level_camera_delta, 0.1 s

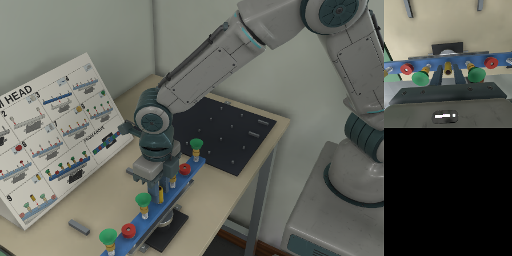R -62 618 572, 0 100 0, 51 0 86, 26. Base. Camera 738, 1 60 80, 100 -2 0

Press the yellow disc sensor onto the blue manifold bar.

R500495500500500500500 B500500500
